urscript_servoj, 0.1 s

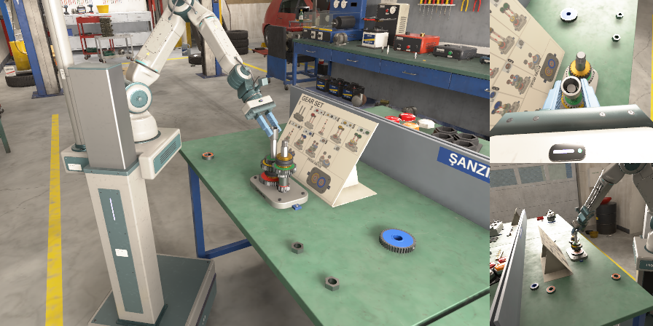R joints 43 34 -57 123 -53 -2 -87, -24 -536 217, -40 -58 -71, -82 57 0, 32. Torso joints 600. Base. Camera -1168 -662 644, 89 17 -43, 18 -98 -2
servoj([0.7450, 0.5951, -1.0013, 2.1519, -0.9255, -0.0329, -1.5196])
rq_move(181)
set_torso([0.600])
set_base([0.000, 0.000, 0.0000])

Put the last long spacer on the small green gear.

servoj([0.7249, 0.6885, -1.0397, 2.1626, -0.8882, -0.1150, -1.4981])
rq_move(206)
set_base([0.000, 0.000, 0.0002])
